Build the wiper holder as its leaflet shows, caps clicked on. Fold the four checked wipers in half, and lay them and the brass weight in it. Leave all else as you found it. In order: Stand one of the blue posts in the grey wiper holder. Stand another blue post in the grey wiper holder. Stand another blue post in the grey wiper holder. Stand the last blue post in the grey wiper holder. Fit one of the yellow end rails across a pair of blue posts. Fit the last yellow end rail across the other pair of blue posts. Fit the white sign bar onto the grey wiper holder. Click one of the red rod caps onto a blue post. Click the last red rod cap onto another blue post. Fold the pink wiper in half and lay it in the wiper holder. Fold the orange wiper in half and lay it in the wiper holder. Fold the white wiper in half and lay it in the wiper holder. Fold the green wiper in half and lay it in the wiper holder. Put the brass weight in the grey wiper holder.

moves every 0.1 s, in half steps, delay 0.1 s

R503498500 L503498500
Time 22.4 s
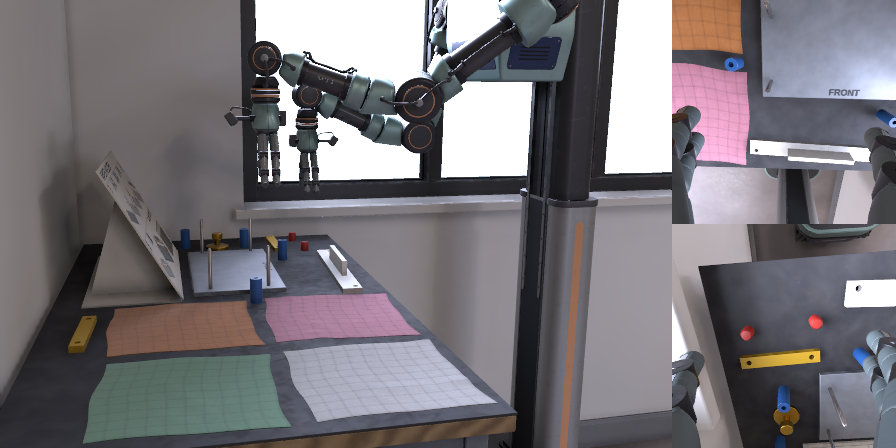C511 R481571713500600500521500402126t500425646i512574647m488574647e555537730 L464552612500600500479500598126t500575645i512426647m488426647e542511617

B504500500
B513500500
B526501500
B538501500
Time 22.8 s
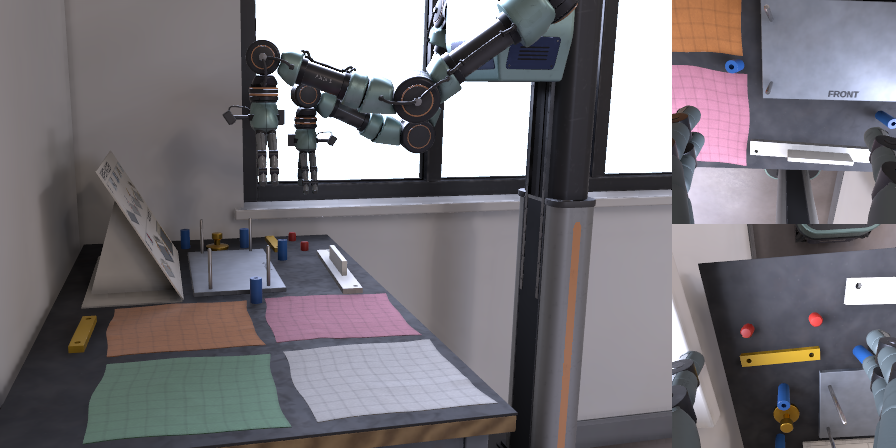C511 R479570713500600500521500402126t500425646i512574647m488574647e553537730 L462551612500600500479500598126t500575645i512426647m488426647e540511616

B548502501
B554502501
B558502501
B556501500
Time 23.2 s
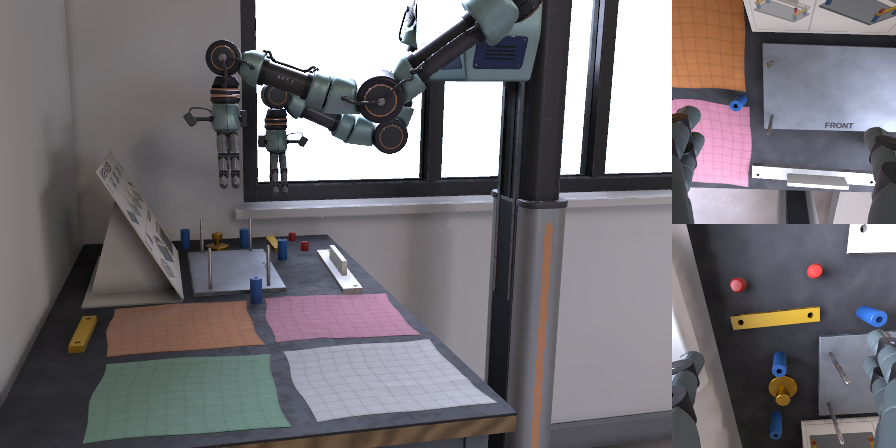C511 R458571707500600500521500402126t500425646i512574647m488574647e535537725 L441552606500600500479500598126t500575645i512426647m488426647e522511612

B552501501
B543501501
B534501500
B522501500
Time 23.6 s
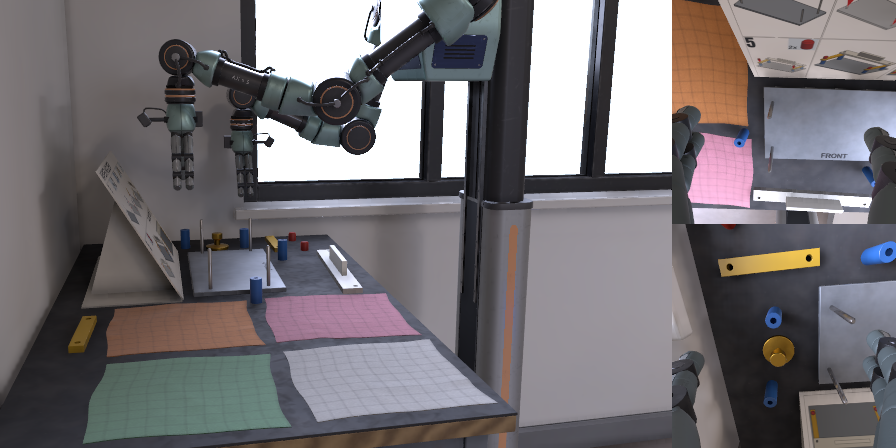C511 R438571702500600500521500402126t500425646i512574647m488574647e514537720 L421552602500600500479500598126t500575645i512426647m488426647e502511607

hold
hold
hold
hold
